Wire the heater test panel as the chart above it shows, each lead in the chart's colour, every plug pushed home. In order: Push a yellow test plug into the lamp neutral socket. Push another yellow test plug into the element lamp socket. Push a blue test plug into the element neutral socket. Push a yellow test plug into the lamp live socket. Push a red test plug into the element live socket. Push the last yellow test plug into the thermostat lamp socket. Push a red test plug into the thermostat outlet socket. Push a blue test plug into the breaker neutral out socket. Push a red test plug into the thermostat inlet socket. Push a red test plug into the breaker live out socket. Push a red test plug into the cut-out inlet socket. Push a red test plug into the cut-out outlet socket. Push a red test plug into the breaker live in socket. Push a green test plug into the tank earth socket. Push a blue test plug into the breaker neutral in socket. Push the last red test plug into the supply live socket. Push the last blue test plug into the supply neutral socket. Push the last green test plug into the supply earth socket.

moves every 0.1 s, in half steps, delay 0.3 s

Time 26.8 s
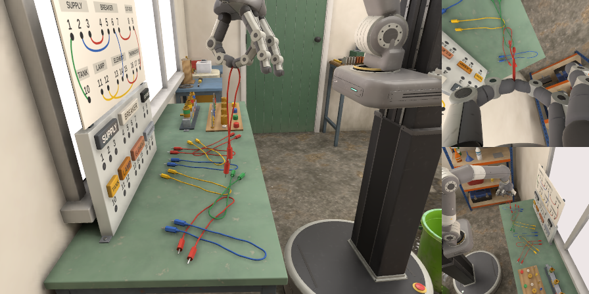C524 R507522419489596476581495442000t500488659i530597675m500507662r470597675e592422487

hold
hold
hold
hold
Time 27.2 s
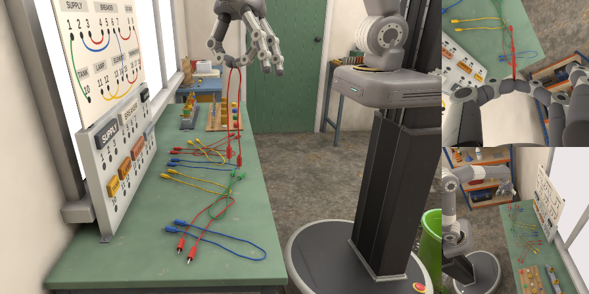C524 R507522419489596476581495442000t500488659i530597675m500507662r470597675e592422487

hold
hold
hold
hold
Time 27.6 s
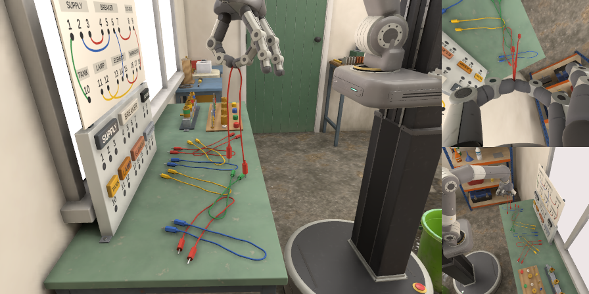C524 R507522419489596476581495442000t500488659i530597675m500507662r470597675e592422487

hold
hold
hold
hold
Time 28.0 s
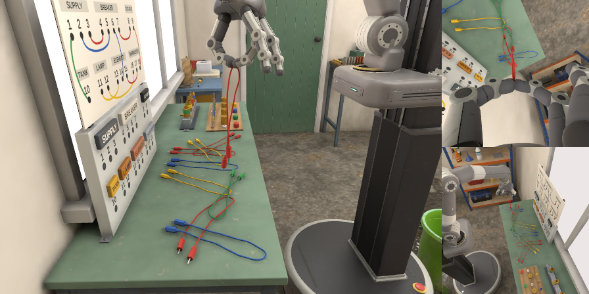C524 R507522419489596476581495442000t500488659i530597675m500507662r470597675e592422487

hold
hold
hold
hold
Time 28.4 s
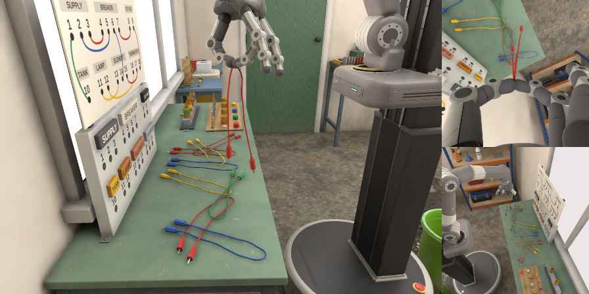C524 R507522419489596476581495442000t500488659i530597675m500507662r470597675e592422487

hold
hold
hold
hold
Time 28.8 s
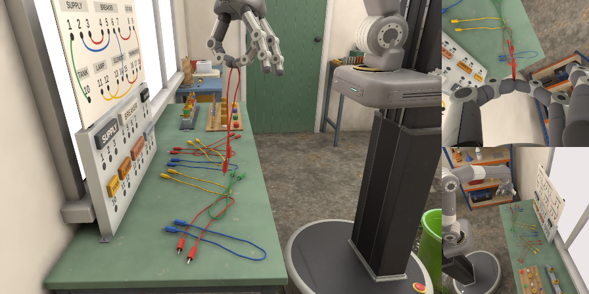C524 R507522419489596476581495442000t500488659i530597675m500507662r470597675e592422487

hold
hold
hold
hold
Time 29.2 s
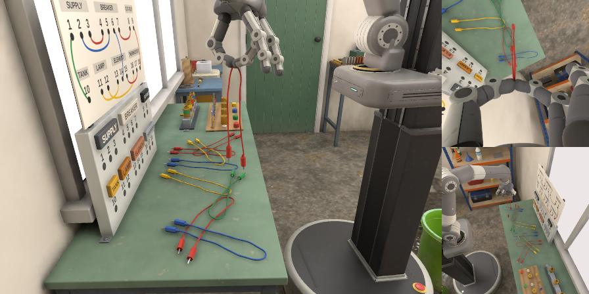C524 R507522419489596476581495442000t500488659i530597675m500507662r470597675e592422487

hold
hold
hold
hold
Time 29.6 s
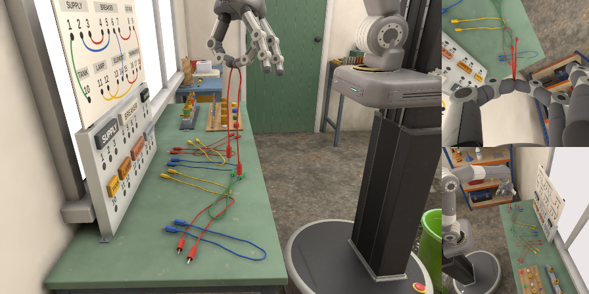C524 R507522419489596476581495442000t500488659i530597675m500507662r470597675e592422487

hold
hold
hold
hold
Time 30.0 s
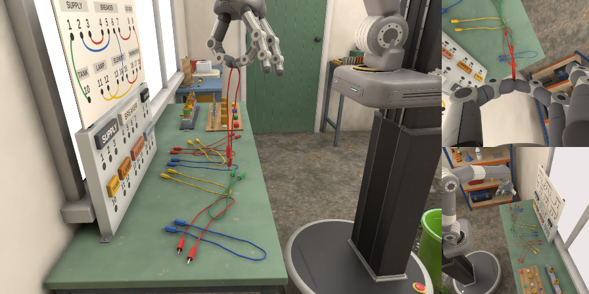C524 R507522419489596476581495442000t500488659i530597675m500507662r470597675e592422487

hold
hold
hold
hold
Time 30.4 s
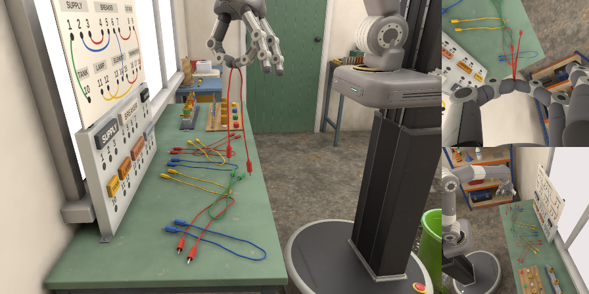C524 R507522419489596476581495442000t500488659i530597675m500507662r470597675e592422487

hold
hold
hold
hold
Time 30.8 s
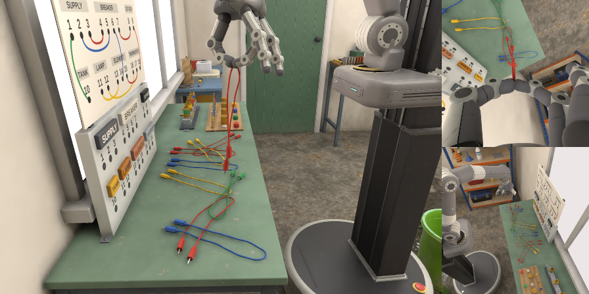C524 R507522419489596476581495442000t500488659i530597675m500507662r470597675e592422487

hold
hold
hold
hold
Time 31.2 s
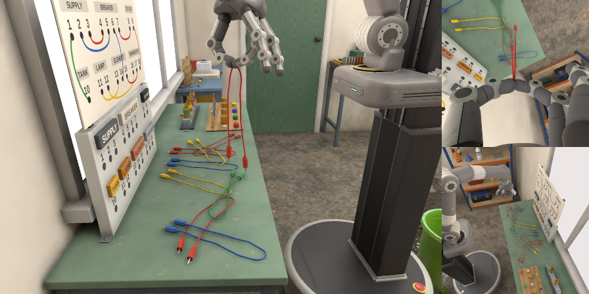C524 R507522419489596476581495442000t500488659i530597675m500507662r470597675e592422487

hold
hold
hold
hold
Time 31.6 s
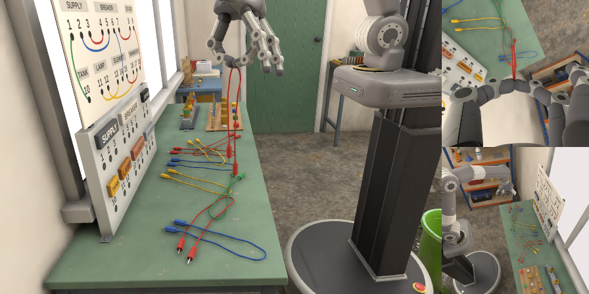C524 R507522419489596476581495442000t500488659i530597675m500507662r470597675e592422487

hold
hold
hold
hold
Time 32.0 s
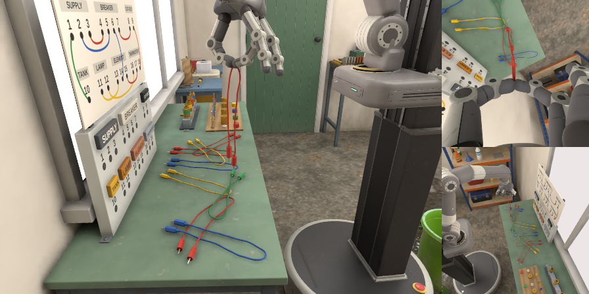C524 R507522419489596476581495442000t500488659i530597675m500507662r470597675e592422487

hold
hold
hold
hold
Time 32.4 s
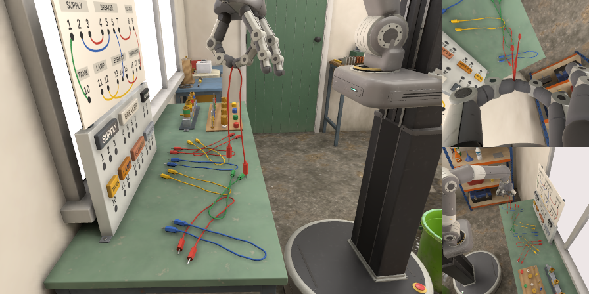C524 R507522419489596476581495442000t500488659i530597675m500507662r470597675e592422487

hold
hold
hold
hold
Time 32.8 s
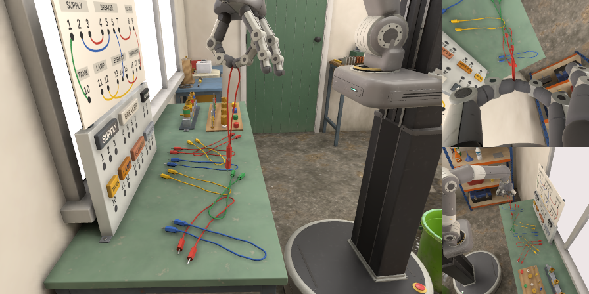C524 R507522419489596476581495442000t500488659i530597675m500507662r470597675e592422487

R502508502
R504516506
R505526512
R509534518500498500500
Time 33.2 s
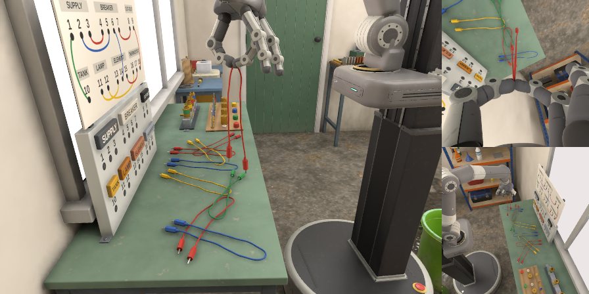C524 R507523419489596476581495442000t500488659i530597675m500507662r470597675e592422487

R513546519
R515556517500498498500
R516562511
R512564501502496500500
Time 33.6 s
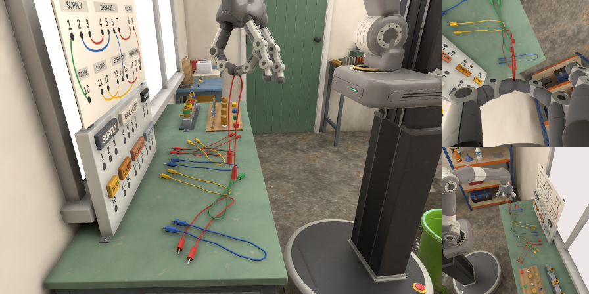C524 R508529422489597476582495443000t500488659i530597675m500507662r470597675e591422488

R511564486m500492495
R509564474500496500500t500505497i500499501m500491494r500499501
R506562464500496500500t500506496i500498501m500490493r500498501
R502560460500496500500m500489493
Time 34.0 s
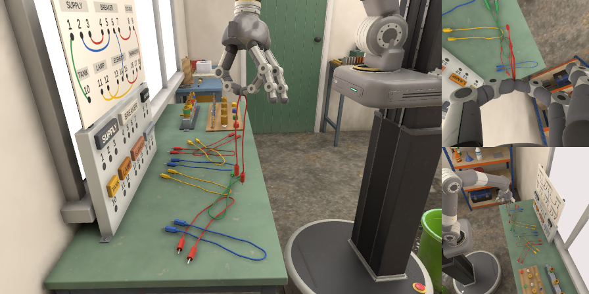C524 R511543423491597477583495445000t500488659i530597675m500507662r470597675e585425487

R498558454t500507496m500487492
R496558452500498502500t500508495m500486491
R494556452500496502500i500499500r500499500
R492554450
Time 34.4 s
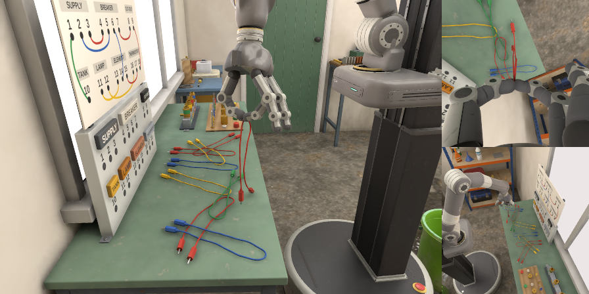C524 R512557415492597477585494447000t500488658i530596676m500507661r470596676e574430482

R490554450
R490552450500500500500
R490552450
R490554450500498500500
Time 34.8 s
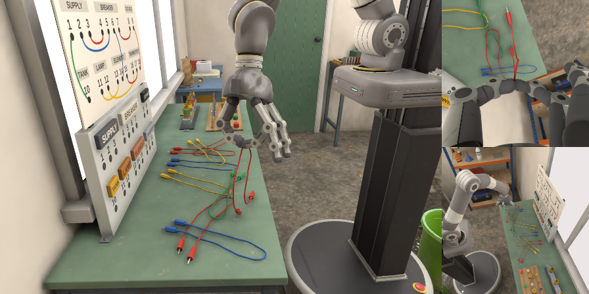C524 R510570404492597477586495449000t500488658i530594676m500507661r470594676e565439474

R488554449
R488554449
R490552450500498502500
R490552448
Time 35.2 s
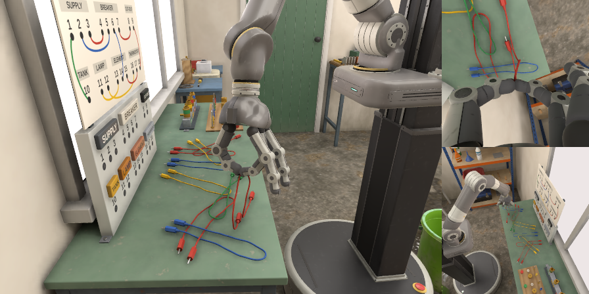C524 R508582392493597477586494449000t500488658i530594676m500507661r470594676e557449464

R488552449498498502500
R488554451496498504500
R488550451494498504500
R488546453492498504500
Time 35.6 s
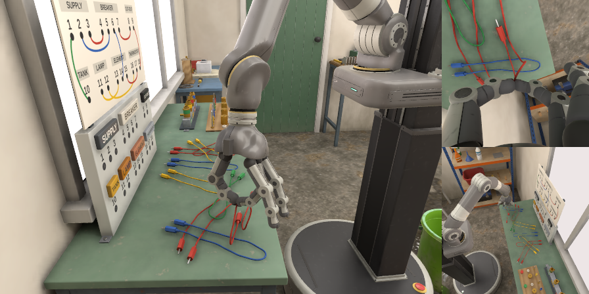C524 R505594381493597477587495450000t500488658i530594676m500507661r470594676e551460454

R490540460492498504500
R491532468494500504500
R495522478496500504500
R497514486t500506496m500489493
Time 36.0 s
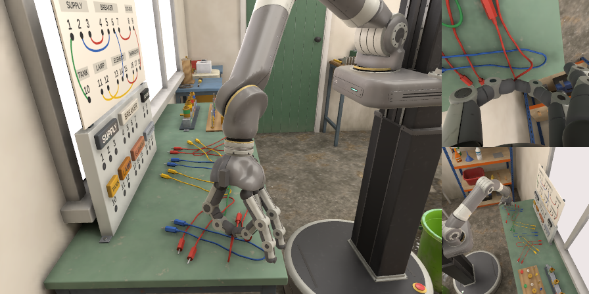C524 R502605370491596473587494452000t500488658i530594676m500507661r470594676e548471447

R496506494t500502497i500508497m500494495r500508497
R500502500498500500500t500495499i500516491m500505498r500516491
Rt500490500i500522487m500513499r500522487
Rt500490500m500515499
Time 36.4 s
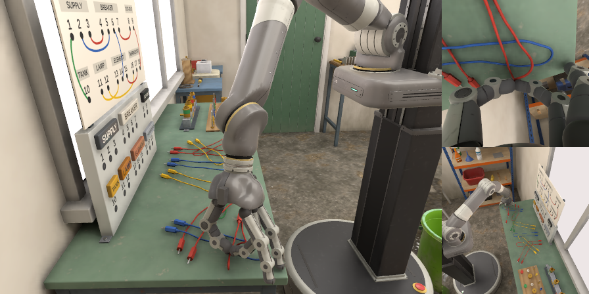C524 R501610365490595471588495452000t500488658i530595676m500507661r470595676e547475445

Ri500513491m500511501r500513491
Ri500510492m500504500r500510492
R500500500
hold
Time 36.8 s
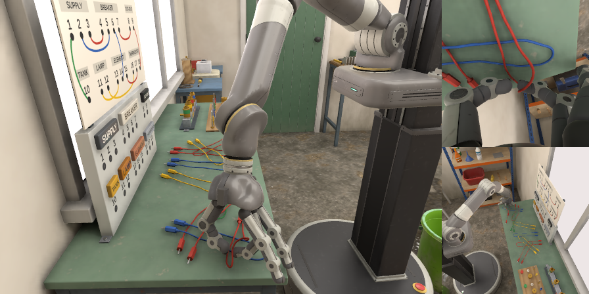C524 R501610366490595470588494452015t500479658i530616664m500518660r470616664e547475445

hold
hold
R500500498t500496501m500504500
R502500496t500488501m500513500
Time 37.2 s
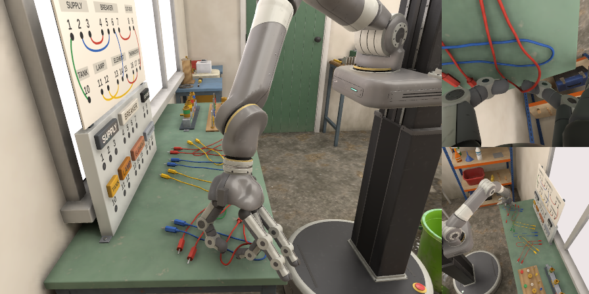C524 R501610366490595470588494452020t500477657i530624657m500521660r470624657e547475445

R506500494t500484506m500520509
R508498492t500484508m500516509
R508498492
R506500492
R506500490t500498502
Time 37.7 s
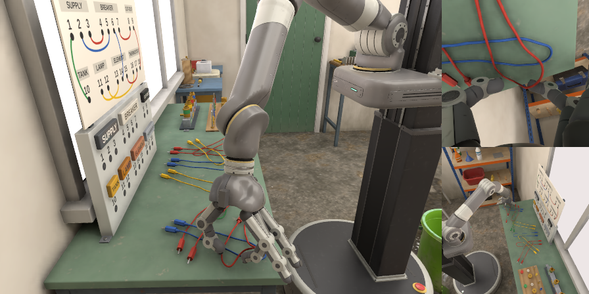C524 R502610364490595470588494452051t500464662i530624657m500538667r470624657e547475444

R508500490
R510500490
R510500490
R508498490t500499500
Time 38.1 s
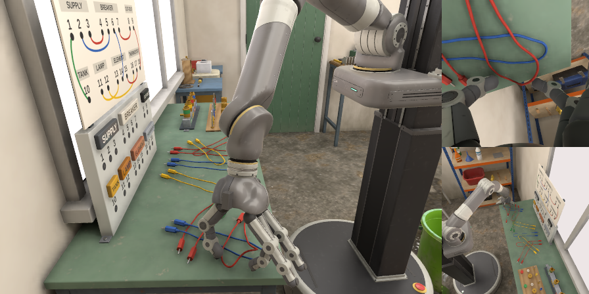C524 R504610362490595470588494452059t500458667i530624657m500540669r470624657e548475443

R506494492t500499500
R506482494
R506470494e514478497
R506458496
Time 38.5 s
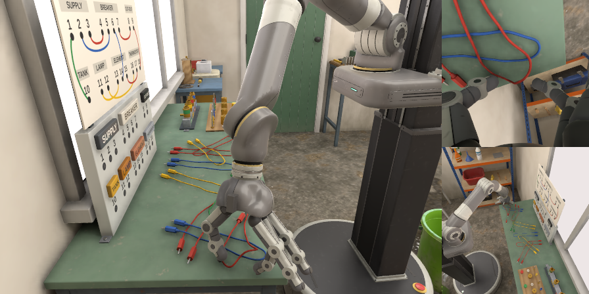C524 R506610360490595470588495452060t500457667i530624657m500540669r470624657e550475441

R504450496
R502450500
R504452500
R504464498
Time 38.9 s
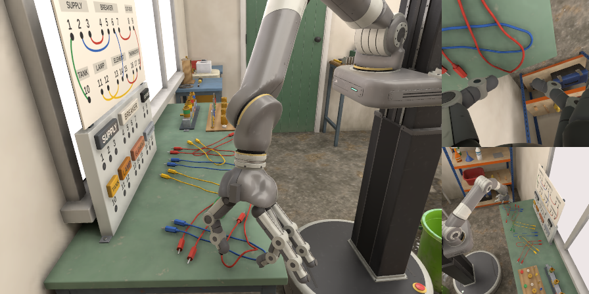C524 R507601359490595470588495452060t500457667i530624657m500540669r470624657e553469442

R502478498
R498490500
R498496500
hold
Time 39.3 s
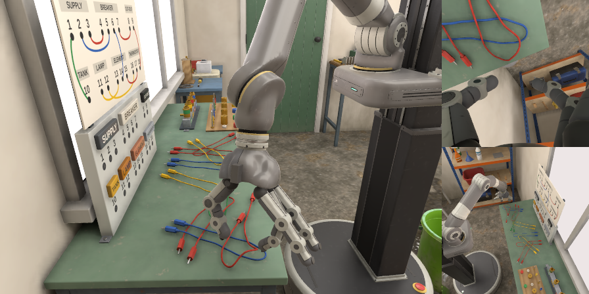C524 R508593359490595470588495452060t500457667i530624657m500540669r470624657e555464444

hold
R493500516500506500500t500502498m500496494
R485500533498514502500t500512491m500488491
R474500555496524502500m500488492
R465502575496534504500m500490496
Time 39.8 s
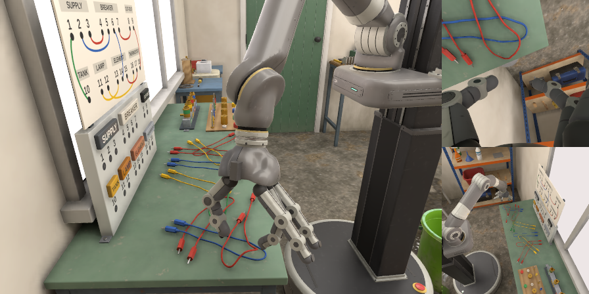C524 R507592359490595470587494452060t500457667i530624657m500540669r470624657e555463444

R454502596494544504500t500504497m500494499
R449502608494550506500t500502499m500495500
R445502614494552508500t500502501m500495500
R445502612496552508500t500503501
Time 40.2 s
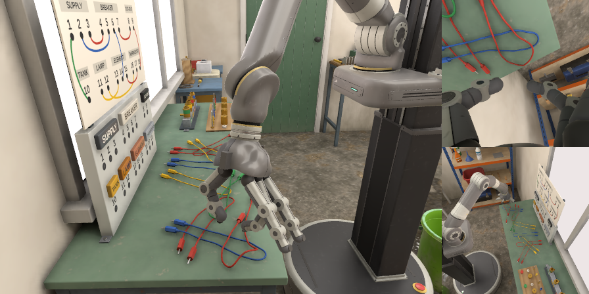C524 R501593373481594471575495434035t500469658i530624657m500527660r470624657e557457449

R445502614498552508500t500506501
R445502612498552508500t500506499i500498502m500495498r500498502
R443502612498552508500t500503500i500501500m500499500r500501500
R443504612500552510500t500502499i500499501m500494498r500499501
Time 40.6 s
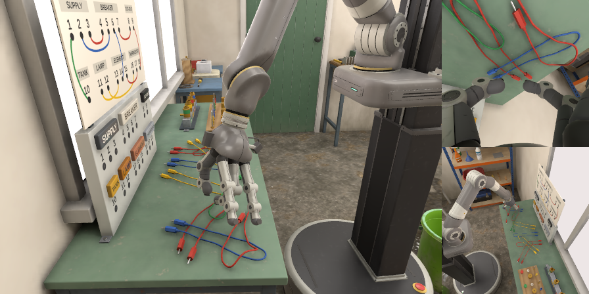C524 R488593398466591477543494410028t500471658i530624657m500522660r470624657e561452450

R445504614500554510500t500507497i500494505m500488495r500494505
R445504610502552510500t500501501i500500499m500502501r500500499
R448510600504546508500t500500501i500505496r500505496
R452518588504542508500i500505496r500505496
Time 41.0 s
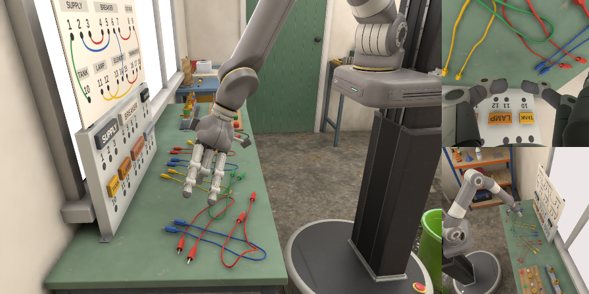C524 R476594424454588491505493400019t500476657i530623658m500518659r470623658e563453445

R463524566502532506500i500505496r500505496
R474528543502520504500i500502498r500502498
R485528525502510502500
R494522508502504502500i500502498r500502498
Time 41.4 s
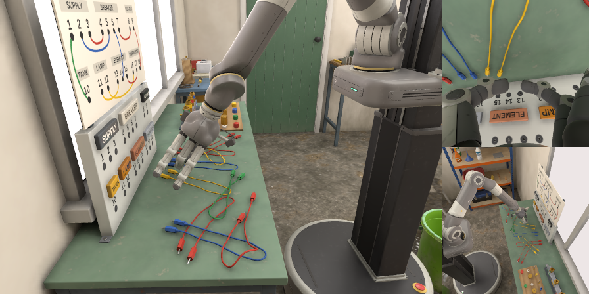C524 R465596446449585509471493405020t500477658i530623659m500521660r470623659e561461439

R500512502i500503497r500503497
R500504498
hold
hold
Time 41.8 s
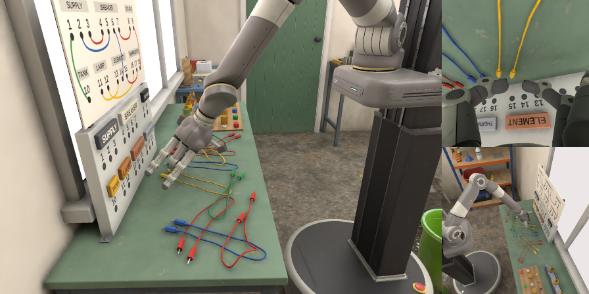C524 R462602451448585513464493407021t500477658i530622659m500521660r470622659e559466436

R492518504
R484536507
R480548507
R482546505
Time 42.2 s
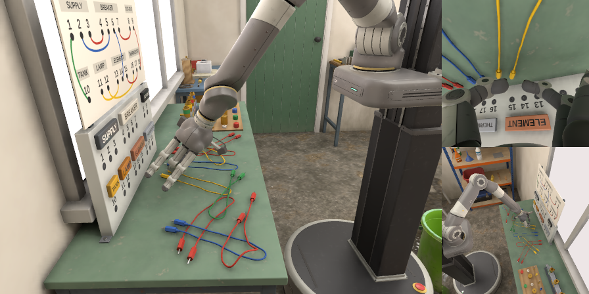C524 R462602451448584513464493407021t500476658i530622659m500521660r470622659e558467436

R480532509500500500500
R476514509
R473506511
R475504511
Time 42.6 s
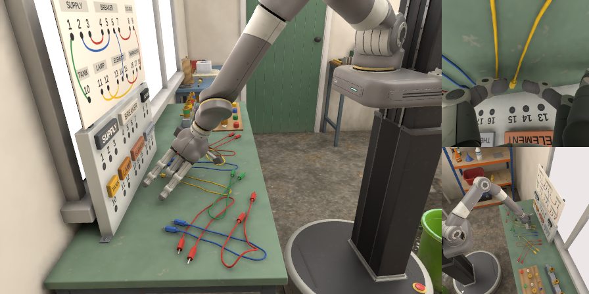C524 R458612452448585514464493407021t500476658i530622659m500521660r470622659e553476436

R482506507i500502498
R492510504i500502498
Ri500503498
Ri500503497
